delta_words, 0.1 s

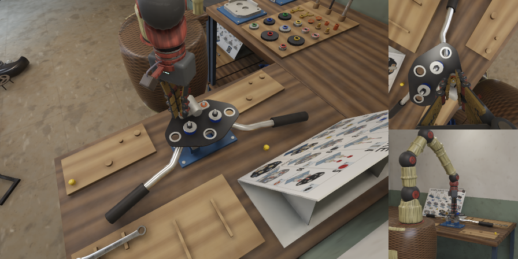R -67 431 371, -1 100 0, -88 -1 48, 13. Camera 1422, -6 82 57, 100 7 0

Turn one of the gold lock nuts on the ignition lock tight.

R left 2 up 1 away 2 cw 25 close 5
